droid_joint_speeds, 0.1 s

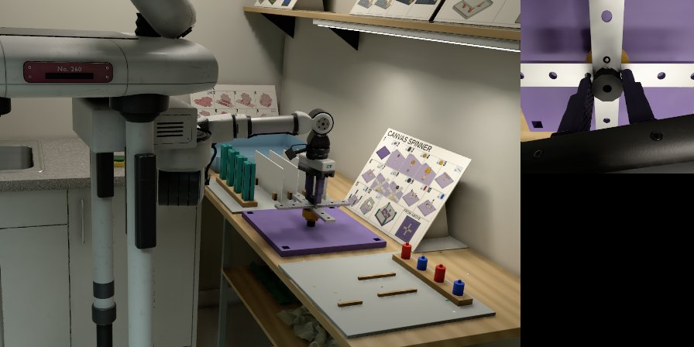R joints -71 94 85 89 86 95 154, 743 244 108, 0 0 -100, -12 99 0, 31. Torso joints 687. Base. Camera -193 -1187 644, 45 85 -27, 89 -45 6

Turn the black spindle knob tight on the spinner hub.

[0.00, 0.01, 0.01, 0.01, 0.01, 0.01, -0.02, 0.61, 0.000, 0.000, 0.000, 0.00]
